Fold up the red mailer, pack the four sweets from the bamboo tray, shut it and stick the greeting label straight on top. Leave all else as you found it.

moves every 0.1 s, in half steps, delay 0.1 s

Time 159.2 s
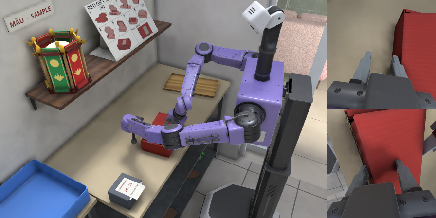C539 R500765527468594514413465535060e548684593 L465774548527571566592500462042e503704455

R503508499487502471500
R503506499487500471500
R501508498487500471500
R501508498488500470500e499528502
R501508498488500470500
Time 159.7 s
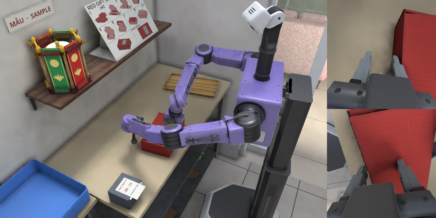C539 R501766527485599506409484537066e548687594 L465774548527571565592500462042e503704455

R500508500486500469500
R500510500488500470500
R500510500489500472500
R500508500492500480500
hold
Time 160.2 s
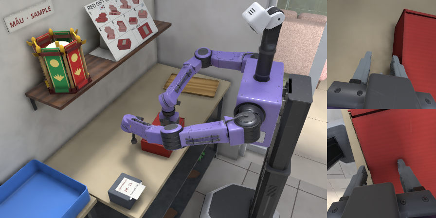C539 R501768527507600498408507538066e548692592 L465774548527571565592500462042e503704455

hold
hold
hold
R500498500 L496496498
R500478500 L486484487
R501454507e505476513 L473468469
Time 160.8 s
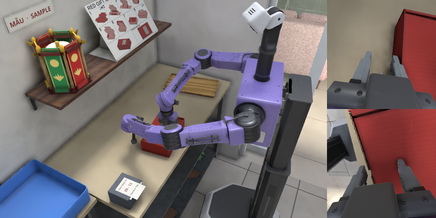C539 R501768527511599496408512538066e548693592 L465774547527571565592500462042e503704455

R504436538501500503500 L460450440
R508434575502500505500e533462570 L455436415
R508444611505500509500e549464591 L456432394
R509456631504500511500e561474599 L463434384498500504500
R509464636504500511500e567482595 L478446373497496512500
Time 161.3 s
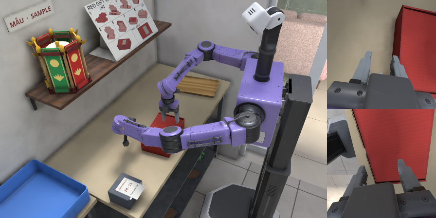C539 R502755541507600497408508538066e552686602 L456762531526571566593500462042e502698446

R509468631505500509500e568488584 L492458367493494523500
R509474609505500507500 L509472360490490535500
R509482582505500504500 L521482357488490543500e572464344
R506490547503500504500 L528488358486488547500
L529490358487488549500
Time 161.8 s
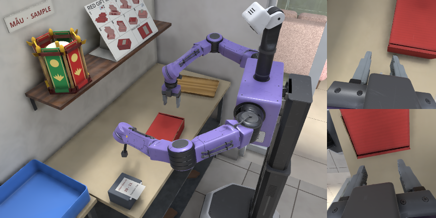C539 R504749565501600499408501538066e566683619 L456754501505579562593519468042e510688416

L528490360486486551500
L530488361486486551500
L530486361486486551500
R500498500 L530486361484488550500
L531486359484486550500
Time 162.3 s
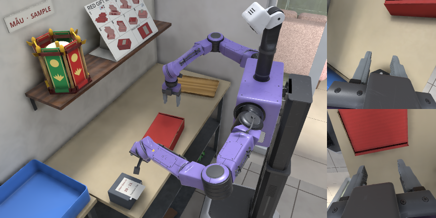C539 R504749567500600500408500538066e567683621 L462752470468579552582551474042e537689389

L531486359485486548500e668544453
L530486361485486548500
L527484368486488547500
L522486391488490539500
L517490419492492530500
